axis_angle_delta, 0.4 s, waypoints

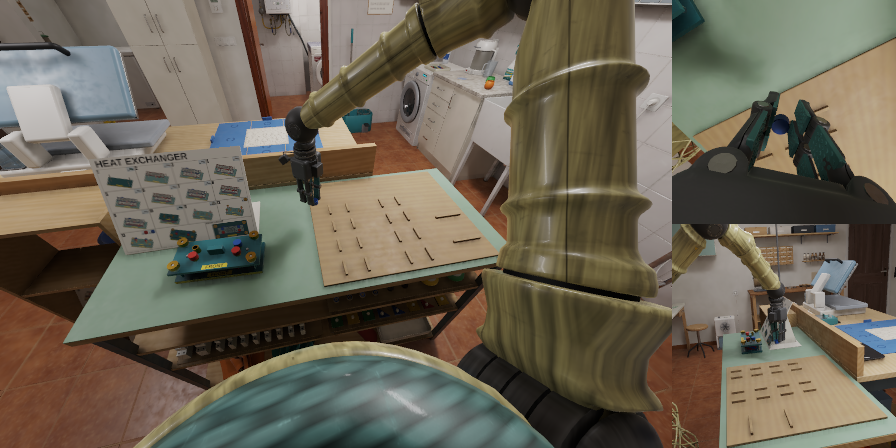R 707 -139 131, -1 -1 -100, 63 -78 0, 23. Base. Head -19 46. Camera 126 -27 597, 66 -23 -71, -33 -94 0

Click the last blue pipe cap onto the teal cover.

position: -0.8 13.9 -0.1; rotation: 0.00 -0.02 -1.00 25.4; gripper: 1.3
base: 0.0 0.0 0.0
